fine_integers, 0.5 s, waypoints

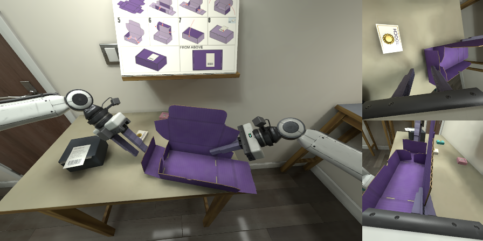R 472 -74 40, 2 79 -62, 100 -2 0, 2. L 415 218 55, -2 -56 -83, -3 -83 56, 53. Base. Camera 154 13 460, 75 12 -65, 15 -99 0
47200,-7373,4017,-17013,-16623,-8260,167,41467,21834,5539,25462,-450,-154,5327,0,0,0

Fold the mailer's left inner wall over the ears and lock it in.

47218,-7307,4003,-17014,-16579,-8317,49,41252,16898,4981,22108,-304,-152,5345,5,4,3
